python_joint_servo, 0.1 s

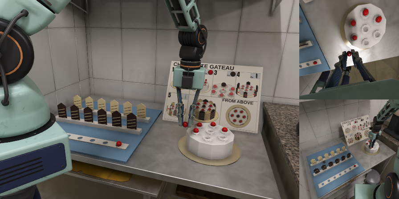R joints 12 38 13 103 -12 40 -27, 524 -15 932, 0 1 -100, 56 -83 -1, 18. Torso joints 423. Base. Camera -16 -477 1251, 60 73 -33, 78 -63 2
arm.servo_j([0.204, 0.667, 0.221, 1.804, -0.203, 0.692, -0.465])
arm.gripper.move(0.018)
torso.move(0.423)
base.move(0.000, 0.000, 0.000)

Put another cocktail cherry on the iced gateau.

arm.servo_j([0.261, 0.735, 0.218, 1.648, -0.205, 0.774, -0.543])
arm.gripper.move(0.017)
